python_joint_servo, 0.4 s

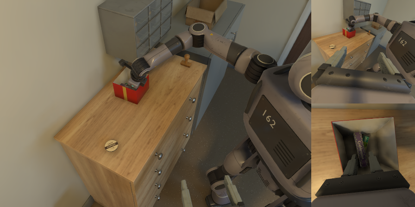R joints 94 67 -106 86 -114 80 62, 481 -537 65, 11 -42 -90, -65 -72 25, 35. L joints 60 34 -28 95 -57 84 -41, 427 99 323, -19 -94 -28, -98 19 4, 94. Torso joints 378. Camera 603 270 864, -18 -63 -75, -96 28 0
right.servo_j([1.638, 1.172, -1.844, 1.494, -1.985, 1.405, 1.084])
right.gripper.move(0.035)
left.servo_j([1.052, 0.595, -0.495, 1.654, -0.995, 1.463, -0.709])
left.gripper.move(0.094)
torso.move(0.378)

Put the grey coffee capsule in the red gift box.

right.servo_j([1.672, 1.180, -1.825, 1.518, -1.977, 1.457, 1.075])
left.servo_j([1.051, 0.596, -0.495, 1.655, -0.995, 1.463, -0.709])
